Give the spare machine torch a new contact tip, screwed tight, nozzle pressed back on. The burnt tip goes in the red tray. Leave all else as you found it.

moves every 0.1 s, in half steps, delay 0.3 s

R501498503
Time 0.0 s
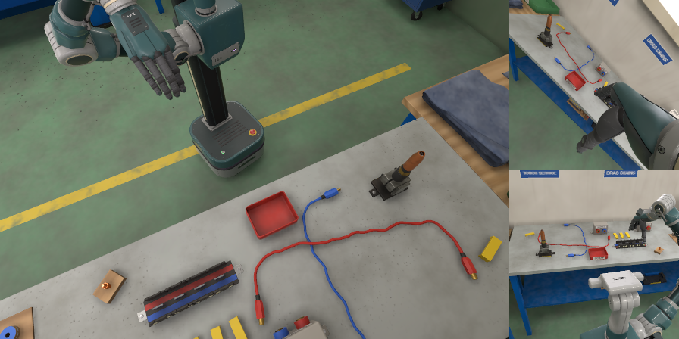C562 R447605370500600500562500421096t515488623i521606624m504606625r487607622l472604602e376614409

hold
Ri501500500r500489501l500498501
R500500504i502500500m501500500r500458494l502476507
Rm502500500r502436467l506446496
Rm502500500r503449447l507439468
Ri501500500r502476456l504462454
Rl502488463
Rl500500483
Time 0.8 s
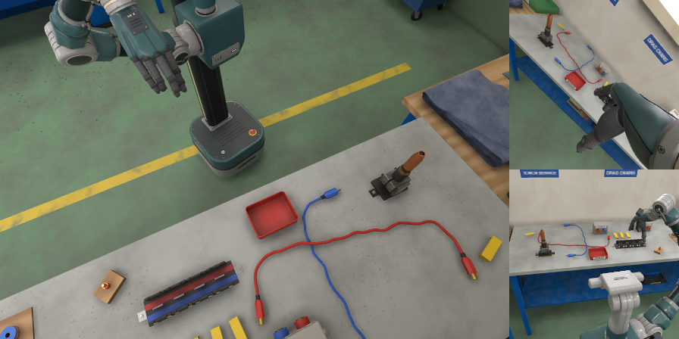C562 R447605370500600500562500421096t515488623i523605624m505606625r488563614l474578609e376614409

Rr500501495l501500494
Rr500500498 B502502499
Rr500500498 B506506498
Rr500500499 B513512495
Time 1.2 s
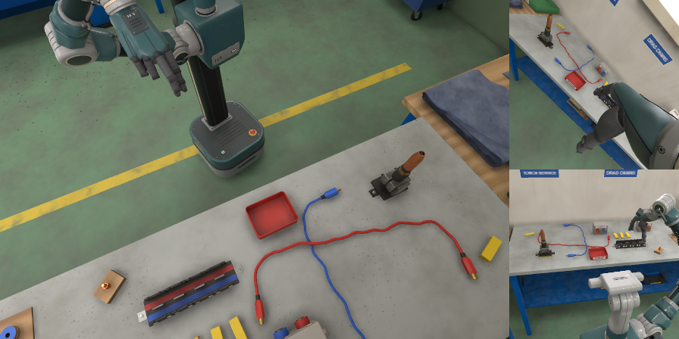C562 R447605370500600500562500421096t515488623i524605624m506606625r490539570l479539562e376614409

B520518493
B527523490
B532528488
B537533486
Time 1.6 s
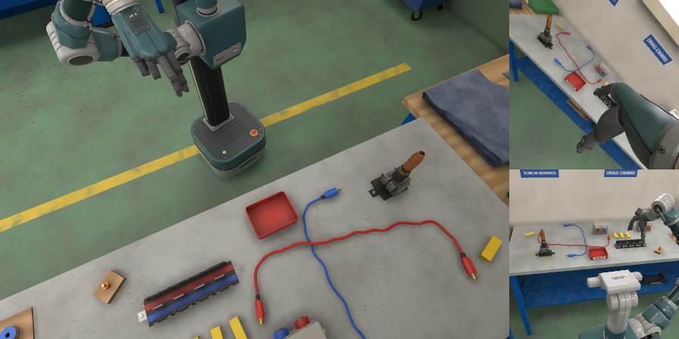C562 R449605370500600500561500421096t515488623i524605624m506606625r490540567l479539559e378614409

B542538484
B546541483
B550543481
B552545481
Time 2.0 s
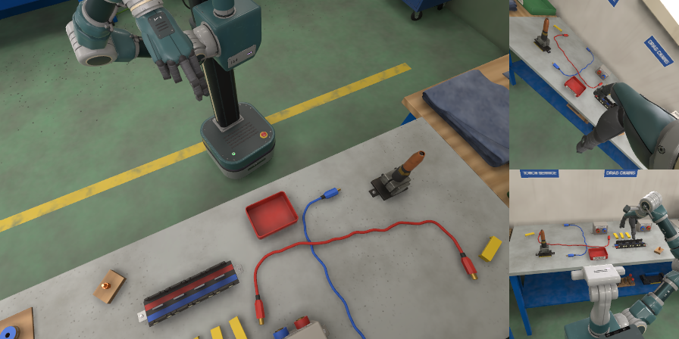C562 R462605366500600500559500419096t515488623i524605624m506606625r490540567l479539559e392614408

B554547480
B555548480
B555548479
B554548479
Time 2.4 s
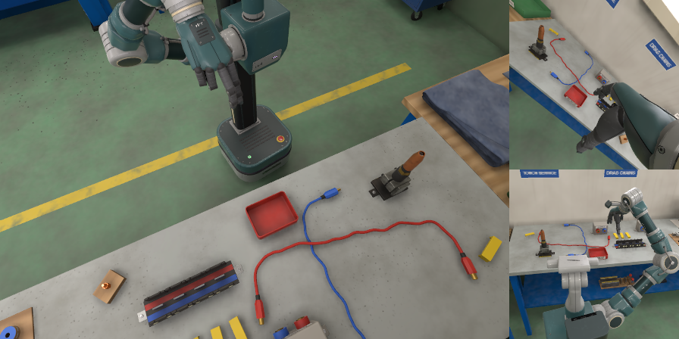C562 R481605360500600500554500416096t515488623i524605624m506606625r490540567l479539559e414614406

B552546480
B550544481
B547541483
B543538484
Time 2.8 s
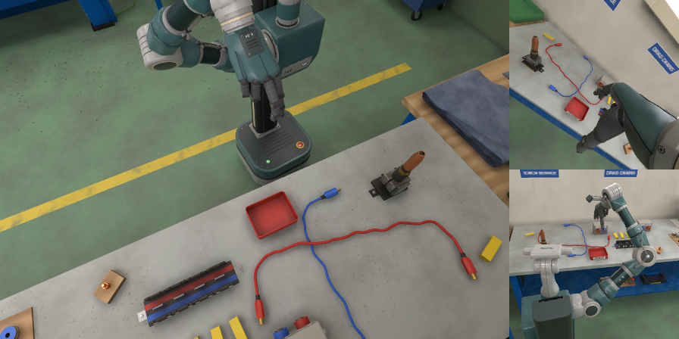C562 R503605352500600500549500413096t515488623i524605624m506606625r490540567l479539559e438614402

B538534486
B533530487
B528525489
B521519492
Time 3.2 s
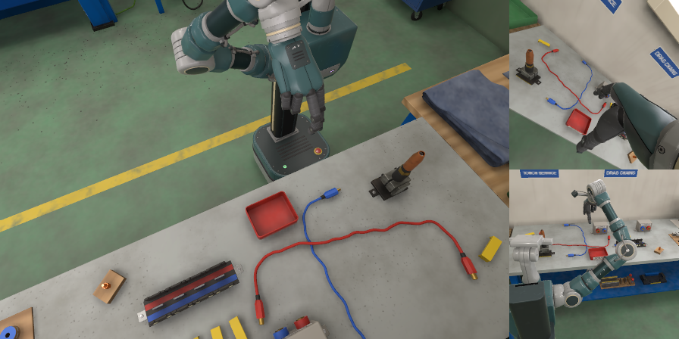C562 R521605344500600500545500410096t515488623i524605624m506606625r490540567l479539559e459614397

B515513495
B508507497
hold
hold
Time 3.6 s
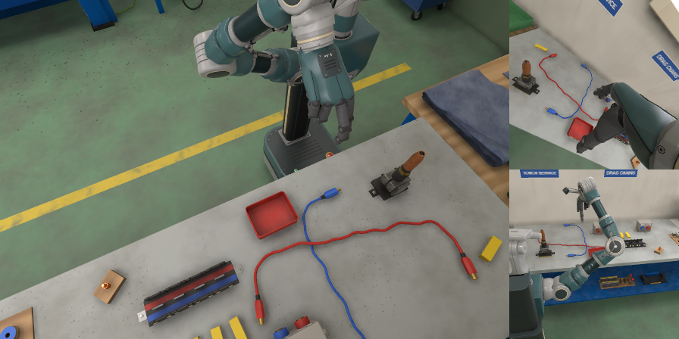C562 R533605338500600500542500409096t515488623i524605624m506606625r490540567l479539559e473614393

hold
hold
hold
hold
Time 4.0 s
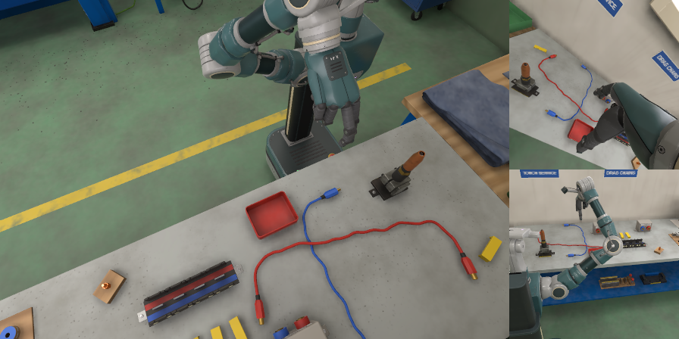C562 R533605338500600500541500409096t515488623i524605624m506606625r490540567l479539559e474614393

hold
Re492502500
hold
R501500504e488498499
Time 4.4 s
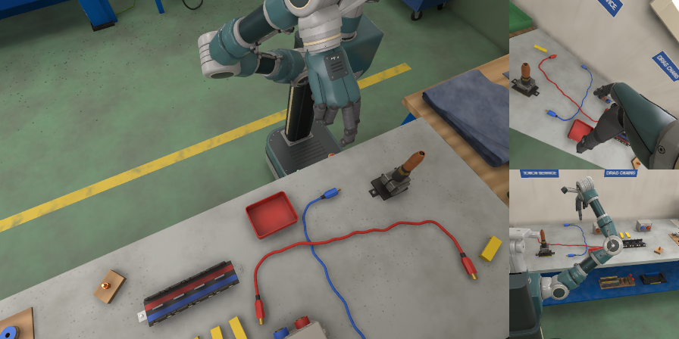C562 R534605337500600500541500409096t515488623i524605624m506606625r490540567l479539559e474614393

Re486498499
Re486494499
Re486496499
R501500502e484494498
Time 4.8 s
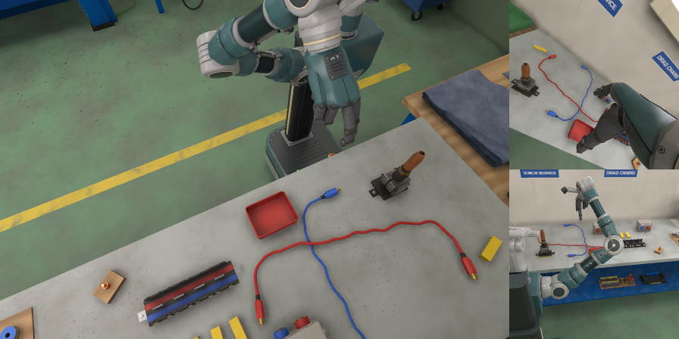C562 R534605338500600500541500409096t515488623i524605624m506606625r490540567l479539559e473613393

Re482492498
Re482490498
Re482492498
Re482490498
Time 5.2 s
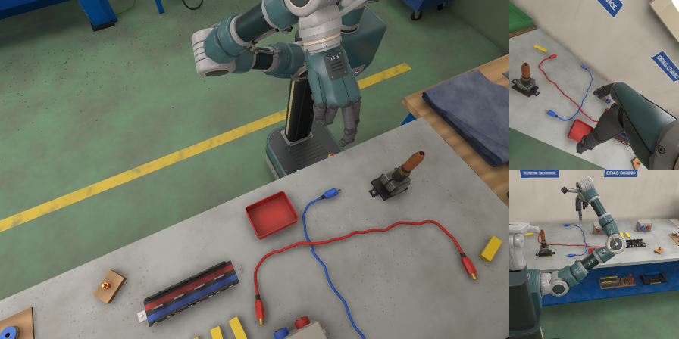C562 R534605338500600500541500409096t515488623i524605624m506606625r490540567l479539559e471611393

Re482490498
Re482488498
Re484488500
Re484490500
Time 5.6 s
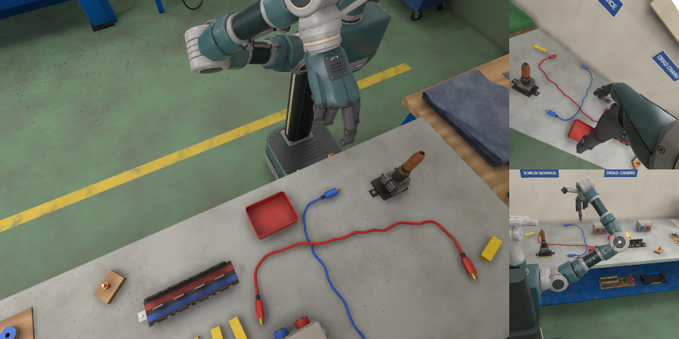C562 R534605337500600500541500409096t515488623i524605624m506606625r490540567l479539559e467608392

Re485490501
Re485490501
R503498503e485490501
Re488490499
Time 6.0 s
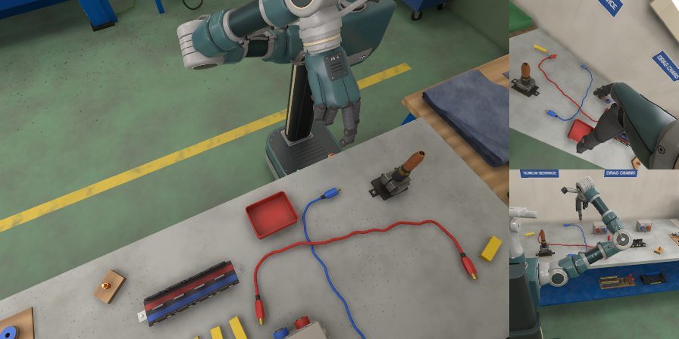C562 R534605337500600500541500409096t515488623i524605624m506606625r490540567l479539559e464605392

Re487492501
Re487492501
Re487490501
Re487490503
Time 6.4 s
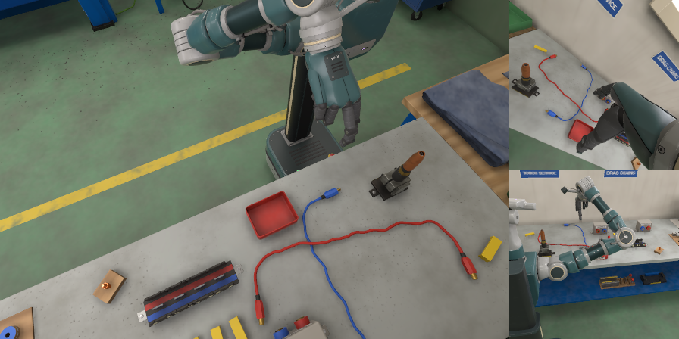C562 R534605337500600500541500409096t515488623i524605624m506606625r490540567l479539559e462602392

Re489490504
Re489492504
R501498504e489492504
Re491490504
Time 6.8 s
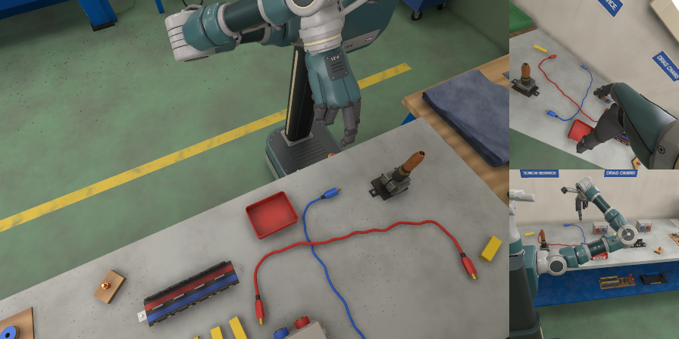C562 R534605337500600500541500409096t515488623i524605624m506606625r490540567l479539559e460599392

Re493492504
R503498503e493496503
Re495496503
Re495498503
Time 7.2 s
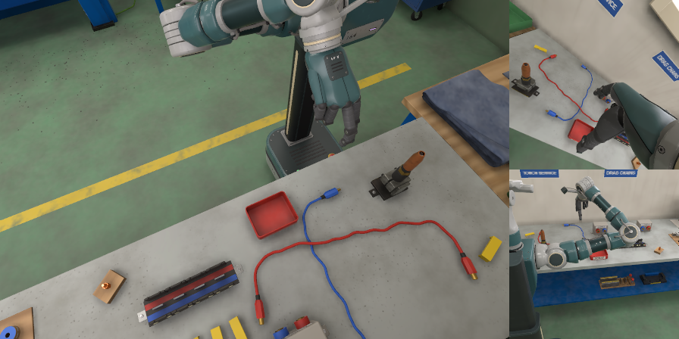C562 R534605338500600500541500409096t515488623i524605624m506606625r490540567l479539559e458596393

Re495500503
hold
R501496504
R501498504
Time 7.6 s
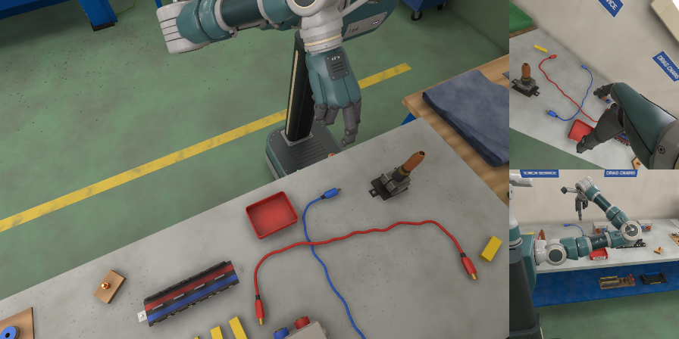C562 R534605337500600500541500409096t515488623i524605624m506606625r490540567l479539559e457594393

hold
hold
hold
hold
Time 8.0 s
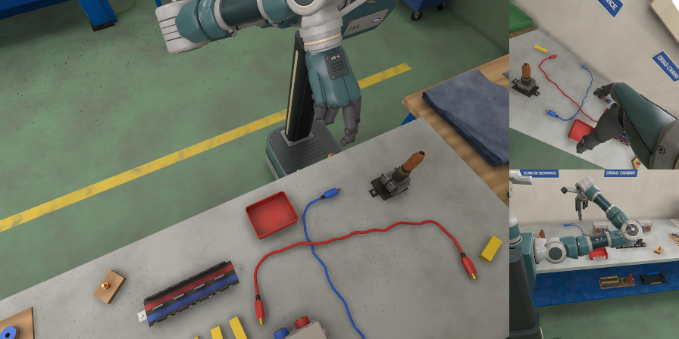C562 R534605338500600500541500409096t515488623i524605624m506606625r490540567l479539559e457594393

R503498503e496494507
Re495488511
Re495488513
Re495492511
Re495488513
R503498503500498500500e497484514
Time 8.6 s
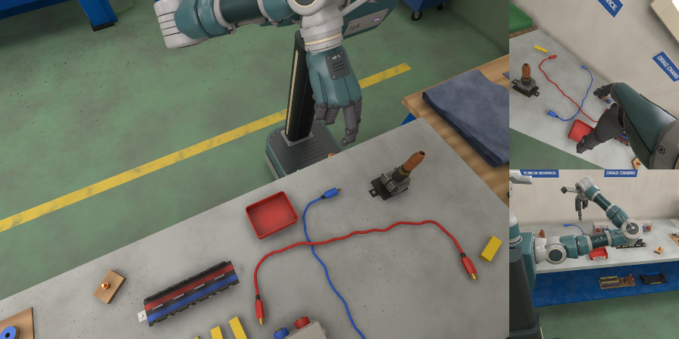C562 R534605338500600500541500409096t515488623i524605624m506606625r490540567l479539559e457592394

Re496482518
Re498478518
Re496470524
Re497464528
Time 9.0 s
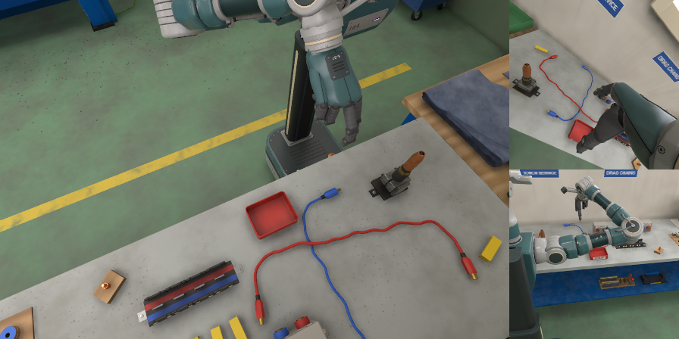C562 R534605338500600500541500409096t515488623i524605624m506606625r490540567l479539559e456588397

Re501458531
R503500503i500498501e504452534
R499516504t500506501i500491501m500494500e500476527
R494546507t500511501i500486501m500488500e487522513
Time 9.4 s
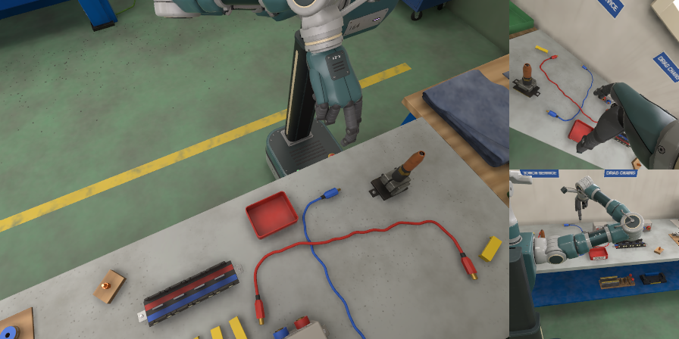C562 R534605338500600500541500409096t515488623i524605624m506606625r490540567l479539559e456580402

R488574509t500511501i500488500m500488500e476560505
R487594511t500513500i500490499m500488500e477556511
R487602511t500513500i500489500m500488500e484526525
R487604513t500512500i500495500m500488500
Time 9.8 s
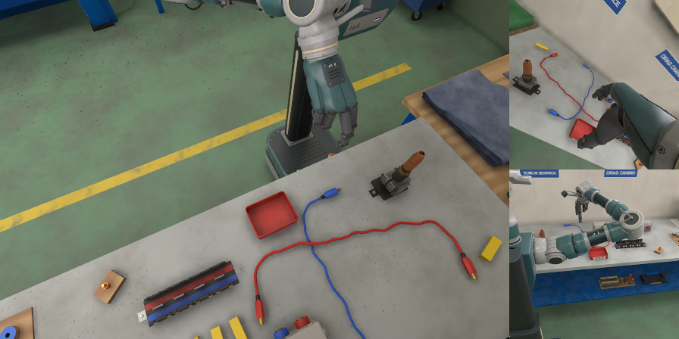C562 R532612338500600500541500409085t515496624i524594626m506598625r490540567l479539559e456575407

R490604514t500506500i500495500m500495500
R499604512t500501500i500499500
R527586508t500510499i500493499m500496499r500501498l500500499
R564556507t500501500i500499500m500498500r500500499l500501500
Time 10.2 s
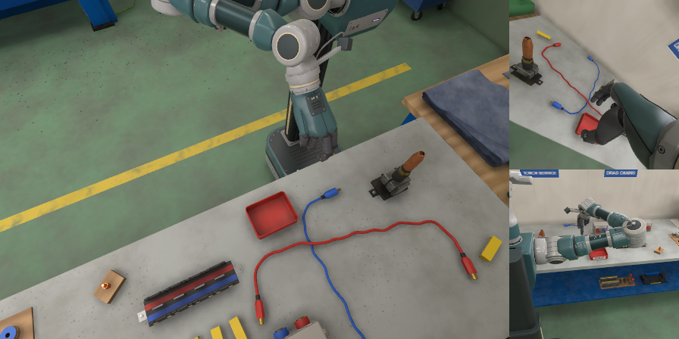C562 R529633340500600500541500409058t515510624i524583625m506583625r490540567l479539559e452582411

R590520503t500508500i500496500m500495500r500500499
R591490499t500497500i500502500m500500501l500500501e537668396
R587472498498502500500i500501500
R587466498498510501500t500496500
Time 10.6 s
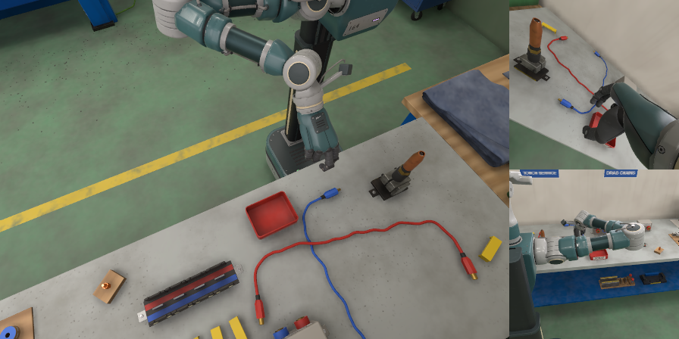C562 R537649342500600500541500409050t515515624i524579625m506581625r490540566l479539559e453590404

R580470500500520502500
R566474501500530502500
R551480502500536500500e587518434
R542484504500538500500e573496445
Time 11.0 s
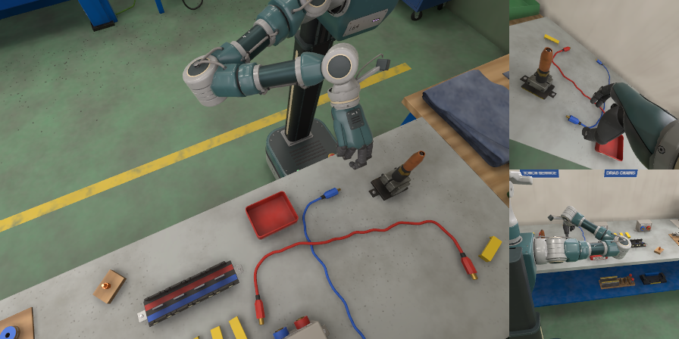C562 R555644340500600500536500407052t515513624i524580625m506580626r490540566l478539560e466622381

R538484503500536500500e567478452
R538484503500536502500e558456454
R536486502500536502500e545420459
R534486502500536500500e535396467
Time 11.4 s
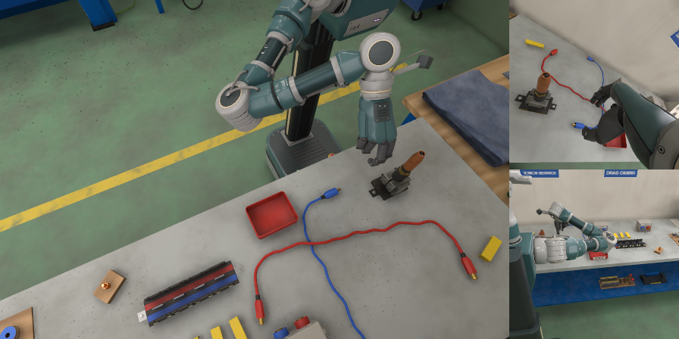C562 R565640340501600500511500401053t515513624i524580625m506580626r490540566l478539560e486629365

R533486502500536500500e535396473
R533486502500538500500
R533488502500538500500e549408485
R533488502500538500500e552414490
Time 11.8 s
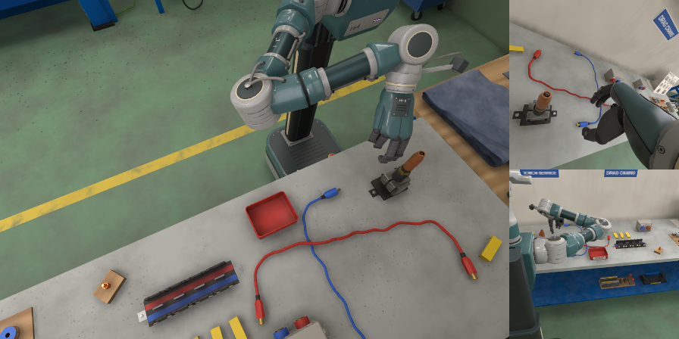C562 R572637340500600500485500401053t515513624i524580625m506580626r490540566l478539560e497614357

R533490502500538500500e555422494
R534494502500536500500e558436497
R537496501500536500500e562448498
R539498501498536500500e564460499
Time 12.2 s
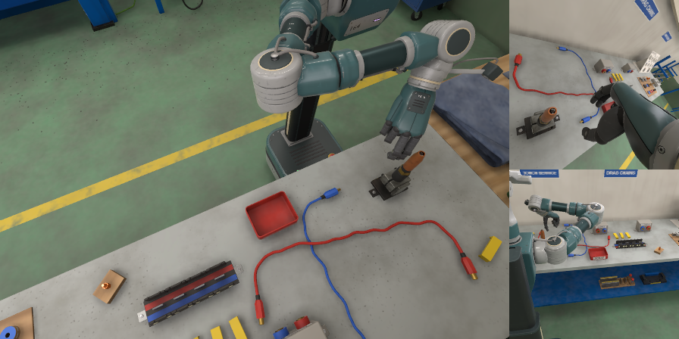C562 R579635340500600500458500409053t515513624i524580625m506580626r490540566l478539560e507595353

R541502501498538501500e566464501
R543506502500538500500e569476502
R547508501500534500500e571480504
R545510500500528500500e564480507
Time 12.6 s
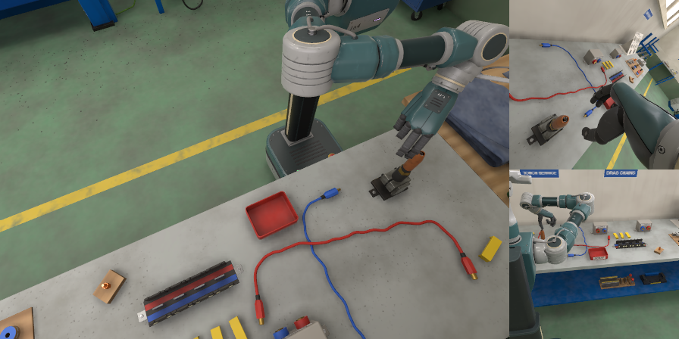C562 R587635339500600500436500423053t515513624i524580625m506580626r490540566l478539560e521583352

R536508502500522500500e553476510
R520504503500512500500e531480509
Re513484507
R501498502
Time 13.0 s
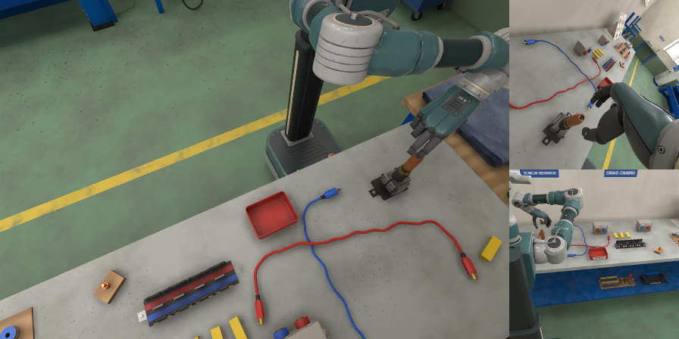C562 R596637339499600500420499441053t515513624i524580625m506581626r490540566l478539560e535578353

R501498502500500500500e503488505
Re503490505
hold
hold
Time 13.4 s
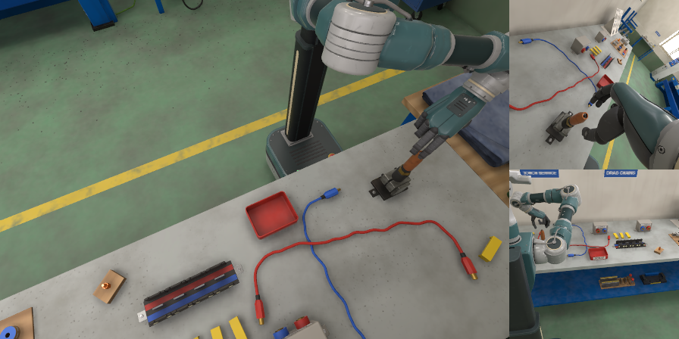C562 R598637339499600500417500443053t515513624i524580625m506581626r490540566l478539560e539574355

hold
hold
hold
R501500506
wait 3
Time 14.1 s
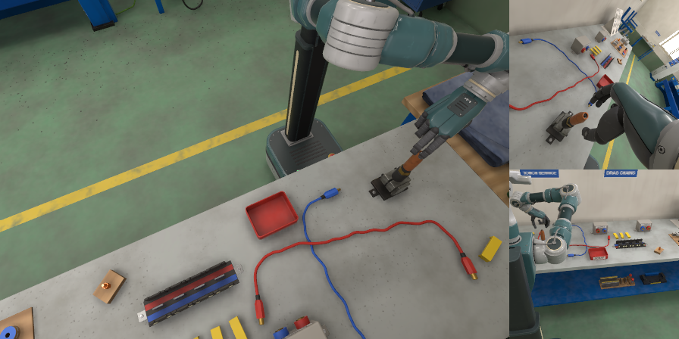C562 R598637339499600500417500444053t515513624i524580625m506581626r490540566l478539560e539573356

R500512502t500505500i500496500m500495499e503494503
R498524501t500506500i500495500m500494499e505486505
R498530501e508484508
R496530501t500504500i500496500m500495500e508484508
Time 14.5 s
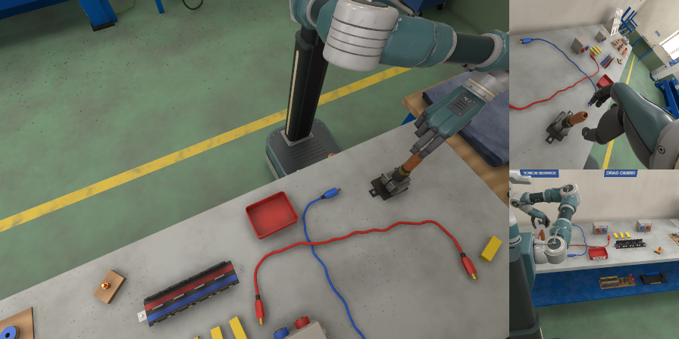C562 R598637339499600500417500444053t515513624i524580625m506580626r490540566l478539560e539573356

R496530499t500504500i500496500m500496500
R498530500i500496500m500496500
R500532502t500504500i500496500m500496500
R501532502t500504500i500496500m500496500
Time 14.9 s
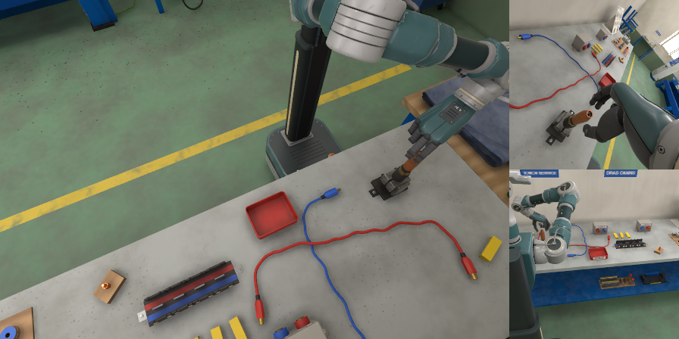C562 R597644339499600500417499444040t515519624i524575625m506573625r490540566l478539560e541570357

R501532504t500504500i500496500m500496500
R501528504t500504500i500496500m500496500
R501518502t500504500i500496500m500496500
Rt500504500i500496500m500496500
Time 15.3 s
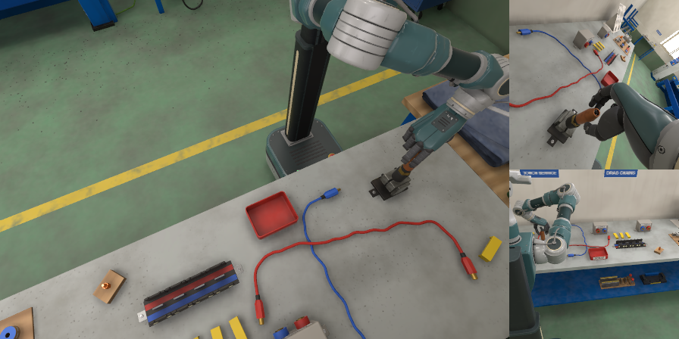C562 R597651338499600500417499444030t515524624i524569625m506568625r490540566l478539560e542573356

Rt500504500i500496500m500496500
R500500502t500499500i500501500m500496500
Rm500496500
Rt500508498i499496499m500498499
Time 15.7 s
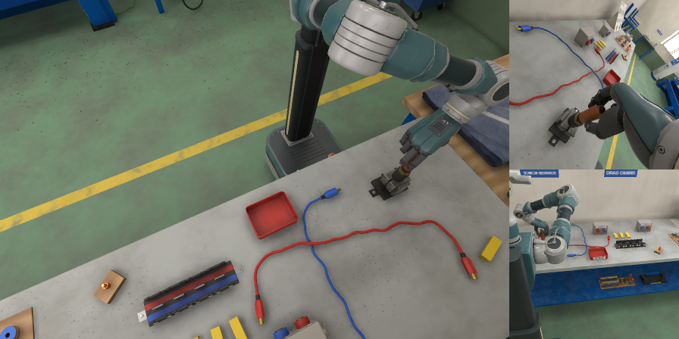C562 R597654339499600500417500444022t515527625i524565625m506563625r490540566l478539560e543575355

Rt502522493i499489497m500493496r500501498l501500498
Rt502524493i499489497m500493496r500500497
Rt502519495i499492498m500494498l501500497
Rt502522493i498490497m500493497r500500497l501500497
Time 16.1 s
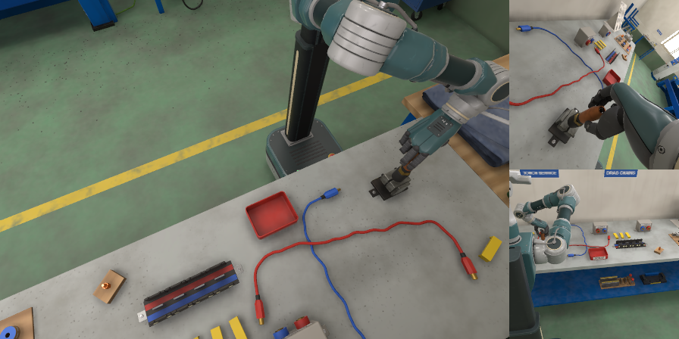C562 R596654338499600500417500444021t515527624i523564625m506561625r490540566l478539560e543575355

Rt503525491i498488496m500491496r500500497
R501496502t503528490i498486496m499489495r500500497l500500498
R501492502t504531487i498484494m499488494r500500497l500500498
R501486502t504534485i497482493m499486493l500500498
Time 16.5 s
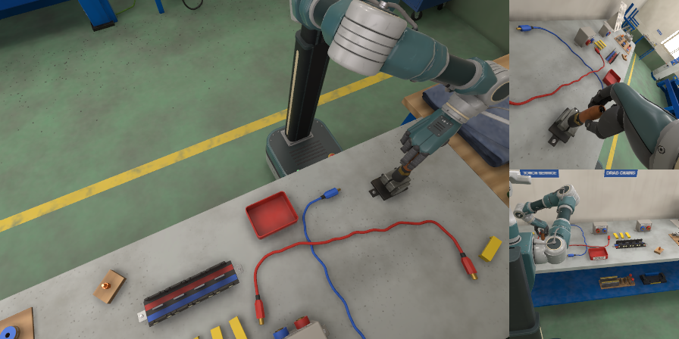C562 R597654339499600500417500444019t515529624i524564625m506561625r490540562l479539556e543575355

R500482502r500501497l500501498
R500478502l500501498
R501472502m500488494
R501466502
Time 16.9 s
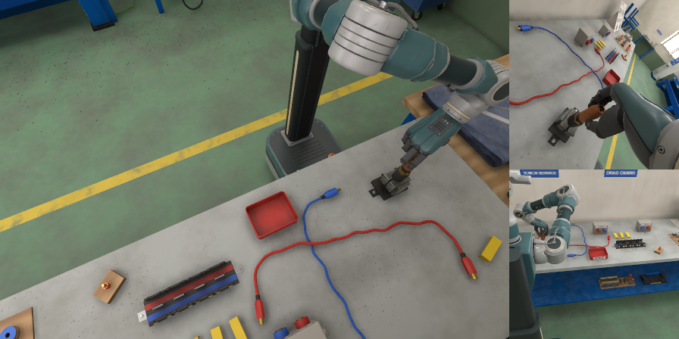C562 R597654339499600501417500444017t515530624i523565625m505559624r490540559l479539554e543575355

R501466502i498481493r500501499l500501499
R501480502
Rt502525490i498484494m501492496
Rt503523492i497484495r499501499l500501499
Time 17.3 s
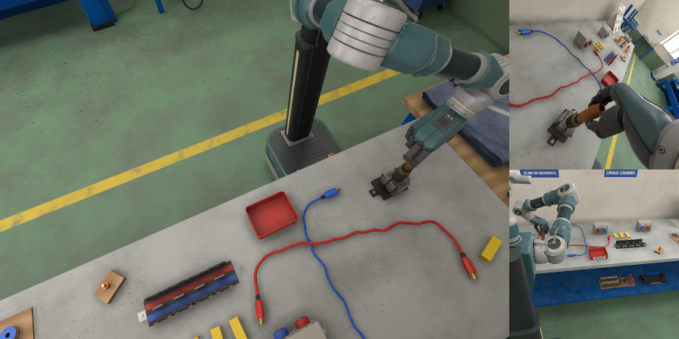C562 R597649339499600500417500444016t515531624i523565625m505559624r490541557l478540552e542573356

Rt503527490i497483494m501490496
R499494504t504529488i497481494m500488495r499502499
R499470504t504526489i497483494m500490495r500501500
R501442502t503524491i497484495m500491496e497458520
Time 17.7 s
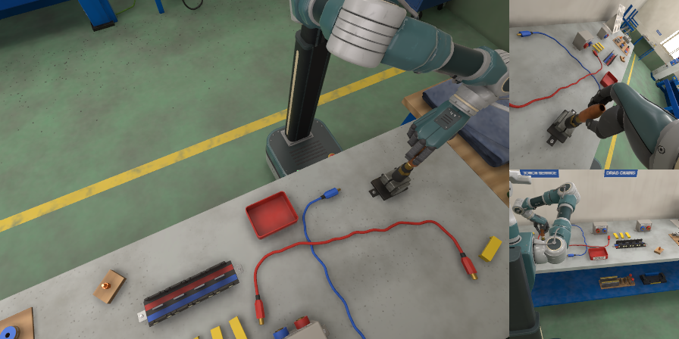C562 R597647339499600500417500444017t515531624i524565625m506560624r490542556l478542551e541572356

R505424505t503522492i497485495m500492496e501438531
R511424513t503520493m500493497e506448528
R533462533i497486495e529478517
R557510553t503519493m500493497
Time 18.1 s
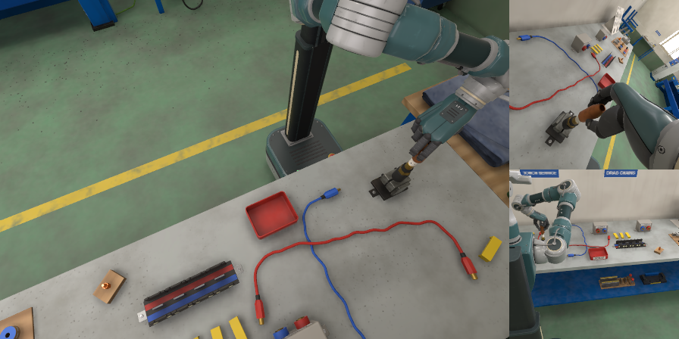C562 R597640338500600500417500444017t515531624i524565626m506560624r490543556l478542550e541568358

R573542565t503519494
R575554567t502518494i498487496m500494498
R571560566
R565564563
